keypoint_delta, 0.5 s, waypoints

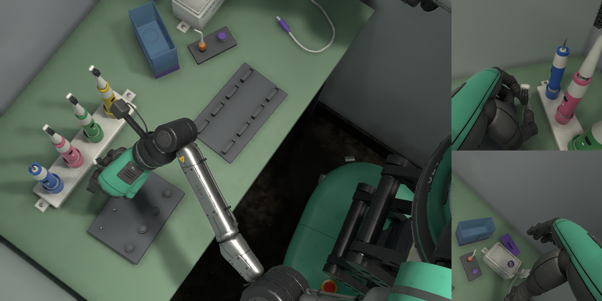R 30 955 615, 0 100 0, -91 0 42, 96, tips 15 -12 123, 21 106 124, 4 106 125, -13 107 122, -28 104 102. L -228 1190 277, -47 83 29, 52 0 85, 2, tips 18 -33 107, 18 -57 109, 6 -43 64, -10 -41 57, -22 -41 52. Base. Camera 1309, 1 97 26, 100 -2 0

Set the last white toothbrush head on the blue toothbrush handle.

R500500500 L450462472535500529530500545t500492496i502509495m500499499r499498498l500500500 B500500500
